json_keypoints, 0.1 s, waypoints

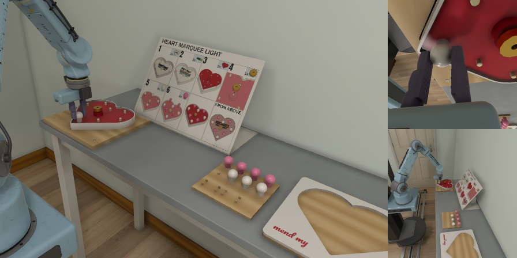R 455 244 860, 0 -1 -100, 100 -3 0, 24. Base. Camera -73 -570 1303, 73 50 -47, 60 -80 6
{"arm": {"points": [455.6, 245.3, 979.8, 433.2, 244.5, 859.9, 477.1, 243.3, 859.7]}, "base": [0.0, 0.0, 0.000]}

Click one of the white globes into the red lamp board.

{"arm": {"points": [456.3, 244.5, 978.0, 428.3, 244.6, 858.3, 482.3, 243.0, 857.8]}, "base": [-0.1, -0.3, 0.000]}
